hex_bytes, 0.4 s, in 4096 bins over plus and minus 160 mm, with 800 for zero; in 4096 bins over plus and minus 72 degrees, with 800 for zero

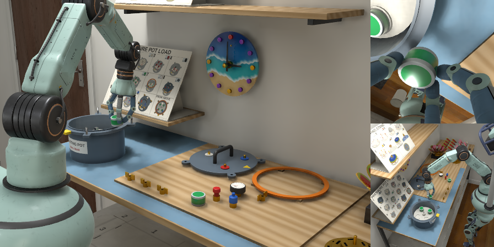R -241 475 1620, -13 99 -7, 80 6 -60, 33, tips 0 -46 148, 11 7 148, -12 7 149. Base. Camera 658, 0 29 96, 100 0 0

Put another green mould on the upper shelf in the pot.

7413388008528009A9DE5800800800800800800800800800800800800
